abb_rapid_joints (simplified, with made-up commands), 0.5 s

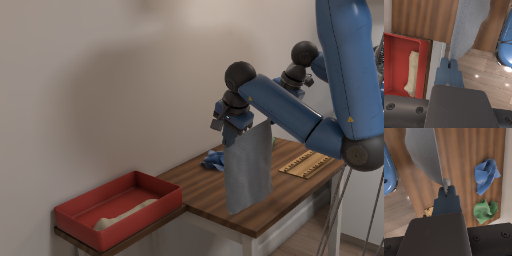R joints -37 -11 133 -9 -99 -60, 374 -41 264, 40 10 -91, 91 4 41, 2. L joints 6 -22 140 17 -95 -92, 365 180 265, 40 -25 -88, -91 -4 -40, 2. Torso joints 790. Base. Camera -374 1052 702, 67 -67 -33, -72 -70 -5
T_ROB_R: MoveAbsJ [-36.6,-11.4,133.2,-9.2,-98.9,-60.2], v10, fine, tool0;
T_ROB_R: g_MoveTo 1.9;
T_ROB_L: MoveAbsJ [6.1,-21.8,140.2,17.1,-95.5,-92.0], v10, fine, tool0;
T_ROB_L: g_MoveTo 1.9;
Set_torso [790.3];
Set_base [0.0,0.0,0.0];

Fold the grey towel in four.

T_ROB_R: MoveAbsJ [-40.6,-15.0,134.5,-10.8,-96.7,-56.4], v60, fine, tool0;
T_ROB_R: g_MoveTo 0.0;
T_ROB_L: MoveAbsJ [8.4,-27.3,141.3,18.3,-90.9,-95.4], v50, fine, tool0;
T_ROB_L: g_MoveTo 1.0;
Set_base [0.0,0.1,0.0];
